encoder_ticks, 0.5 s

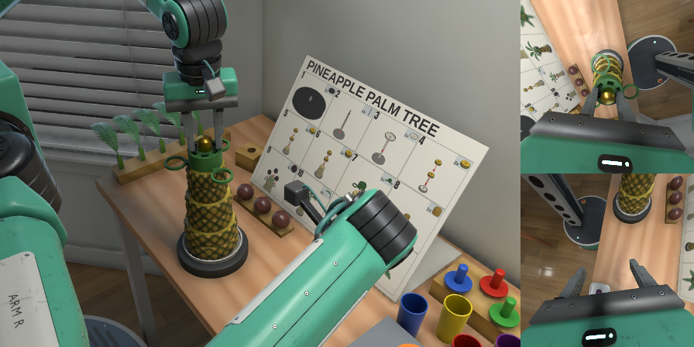R joints 98 106 -93 113 -58 98 -94, 325 -513 164, -14 51 -85, 97 26 0, 83. L joints 128 -18 -100 82 130 -75 151, 376 -258 264, 0 0 -100, -86 52 0, 34. Torso joints 565. Camera -1 -835 727, 52 60 -61, 76 -65 0
3160,3250,989,3328,1384,3166,973,83,3505,1843,905,2985,3526,1189,3761,34,565

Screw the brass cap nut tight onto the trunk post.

3160,3249,989,3328,1384,3166,973,83,3507,1845,904,2987,3529,1195,3829,15,565
